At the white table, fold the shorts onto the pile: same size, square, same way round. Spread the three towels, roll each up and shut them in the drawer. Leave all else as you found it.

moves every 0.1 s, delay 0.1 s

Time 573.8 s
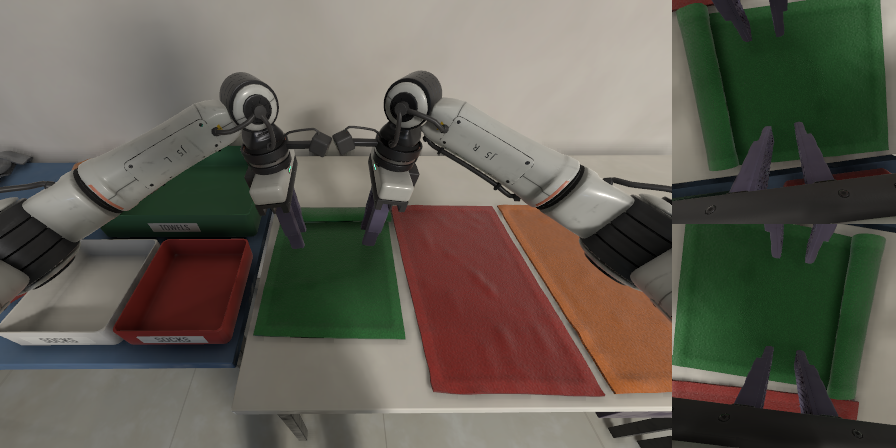C546 R516603338486599500499500600030e583556294 L482603336514599500500500400030e414557293 E500546

hold
hold
R500500507 L500500508
R500500514501500500497 L500500516501500500497
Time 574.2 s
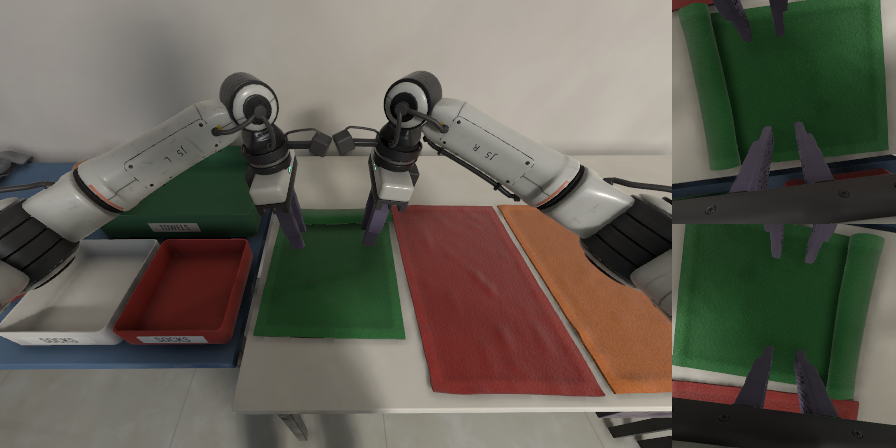C546 R516603338486599500499500600030e583556294 L482603336514599500500500400030e414557293 E500546

R499501521502500500500 L500501523
R500501525 L500501527502500501500
R500500527502500500500 L500501530503499501500
R500501527503500500497 L500501530503499500497
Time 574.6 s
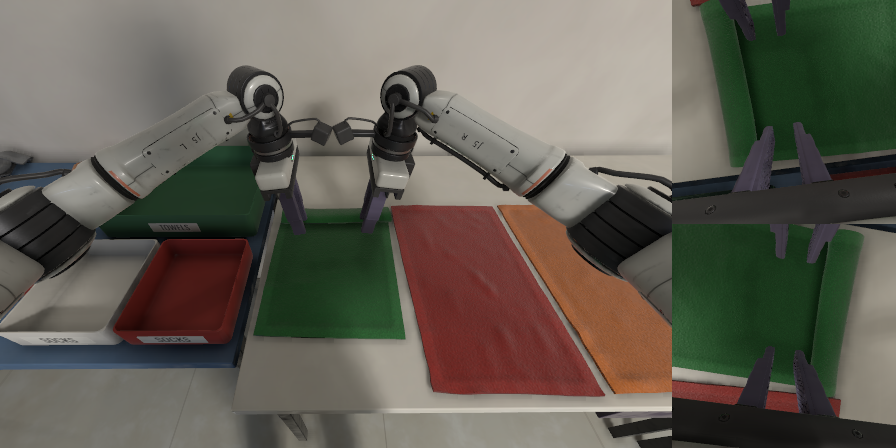C546 R516604349486599502499498600027e578554297 L482603349514599502501502400027e421554296 E500546

R500501528504500499500 L500502530503500500500
R501501528 L500502530503500500500
R500502529503500500500 L500502529503500500500
R500502529503500500500 L500502529503500500500
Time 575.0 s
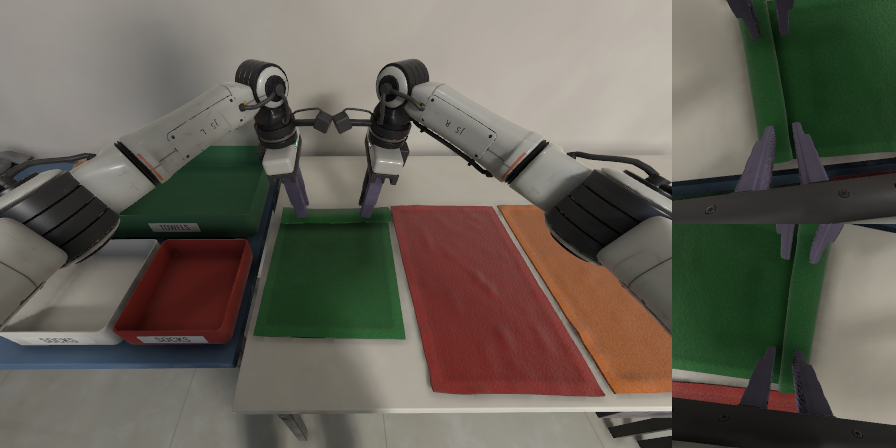C546 R516604360487599505499495600024e572551298 L482604360514599505501505400024e427551297 E500546

R500503529503500500500 L500502530504500500500
R499503529504500500500 L500503529
R500503524 L500503524503500500500
R500501518502501500500 L500502516
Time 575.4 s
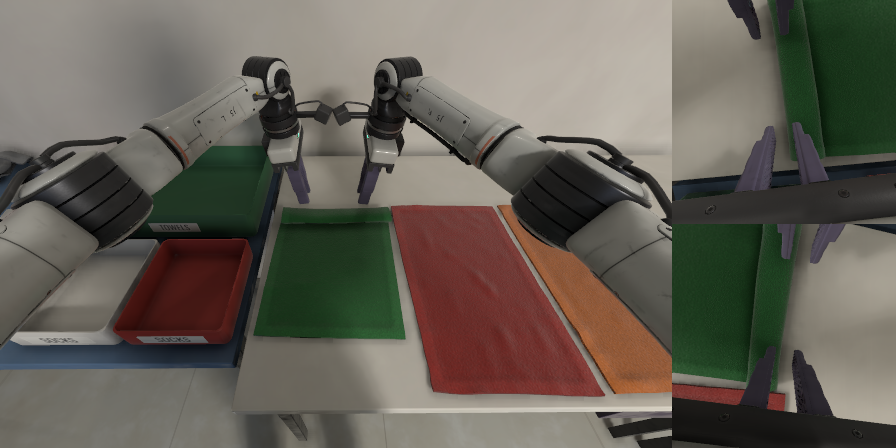C546 R516606373486599509499491600024e557545300 L482606373514599509500509400024e440546299 E500546

R500501509 L499501509
hold
R500500501501500500500
R500500501
